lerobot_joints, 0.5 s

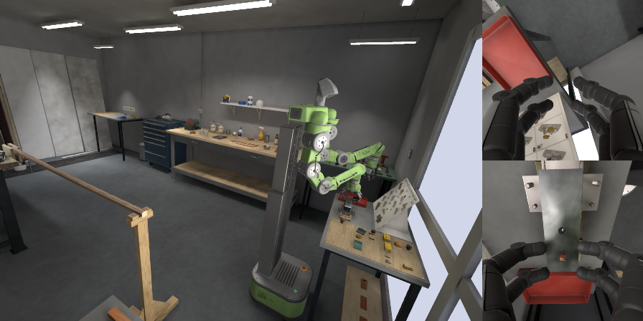R joints -51 -3 36 79 140 129 7, 339 172 77, 0 20 -98, -100 1 0, 34, tips 18 -25 131, 18 25 131, -18 25 130, -18 -25 131. L joints 38 -3 73 44 118 151 -43, 441 476 175, 0 0 -100, 54 84 0, 26, tips 18 21 146, 18 -21 147, -18 -21 147, -18 21 147. Torso joints 831. Base. Camera 278 -1432 766, -44 84 -32, 87 49 8
{"right_j1.pos": -51.2, "right_j2.pos": -3.4, "right_j3.pos": 36.5, "right_j4.pos": 79.2, "right_j5.pos": 140.4, "right_j6.pos": 129.4, "right_j7.pos": 6.9, "right_grip.pos": 27, "right_thumb_x.pos": 18.5, "right_thumb_y.pos": -25.4, "right_thumb_z.pos": 130.7, "right_index_x.pos": 18.4, "right_index_y.pos": 25.0, "right_index_z.pos": 130.7, "right_middle_x.pos": -18.4, "right_middle_y.pos": 24.9, "right_middle_z.pos": 130.4, "right_ring_x.pos": -18.4, "right_ring_y.pos": -25.0, "right_ring_z.pos": 130.7, "left_j1.pos": 37.6, "left_j2.pos": -3.5, "left_j3.pos": 73.3, "left_j4.pos": 43.8, "left_j5.pos": 117.7, "left_j6.pos": 150.5, "left_j7.pos": -42.9, "left_grip.pos": 20, "left_thumb_x.pos": 18.4, "left_thumb_y.pos": 21.0, "left_thumb_z.pos": 146.3, "left_index_x.pos": 18.4, "left_index_y.pos": -20.6, "left_index_z.pos": 146.6, "left_middle_x.pos": -18.4, "left_middle_y.pos": -20.6, "left_middle_z.pos": 146.6, "left_ring_x.pos": -18.4, "left_ring_y.pos": 20.6, "left_ring_z.pos": 146.7, "t1.pos": 831.1, "forward.pos": 0.0, "left.pos": 0.0, "turn_left.pos": 0.0}

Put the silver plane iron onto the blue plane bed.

{"right_j1.pos": -52.0, "right_j2.pos": -2.0, "right_j3.pos": 35.3, "right_j4.pos": 78.6, "right_j5.pos": 141.8, "right_j6.pos": 127.8, "right_j7.pos": 8.7, "right_grip.pos": 16, "right_thumb_x.pos": 18.5, "right_thumb_y.pos": -19.1, "right_thumb_z.pos": 127.7, "right_index_x.pos": 18.4, "right_index_y.pos": 15.4, "right_index_z.pos": 126.6, "right_middle_x.pos": -18.4, "right_middle_y.pos": 15.3, "right_middle_z.pos": 126.4, "right_ring_x.pos": -18.4, "right_ring_y.pos": -14.6, "right_ring_z.pos": 126.6, "left_j1.pos": 37.6, "left_j2.pos": -3.4, "left_j3.pos": 73.3, "left_j4.pos": 43.8, "left_j5.pos": 117.8, "left_j6.pos": 150.6, "left_j7.pos": -42.9, "left_grip.pos": 20, "left_thumb_x.pos": 18.4, "left_thumb_y.pos": 21.1, "left_thumb_z.pos": 146.3, "left_index_x.pos": 18.4, "left_index_y.pos": -21.0, "left_index_z.pos": 146.8, "left_middle_x.pos": -18.4, "left_middle_y.pos": -21.0, "left_middle_z.pos": 146.8, "left_ring_x.pos": -18.4, "left_ring_y.pos": 20.9, "left_ring_z.pos": 146.8, "t1.pos": 831.1, "forward.pos": -0.1, "left.pos": 0.0, "turn_left.pos": 0.0}
